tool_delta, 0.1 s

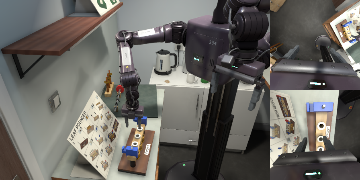R -39 759 879, -1 100 0, 99 1 -16, 57. L 275 356 526, 0 100 0, -62 0 78, 110. Base. Camera 930, -2 52 85, 100 4 0

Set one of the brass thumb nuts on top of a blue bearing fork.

R549477487500500481500 L499502500500500500500 B500500500
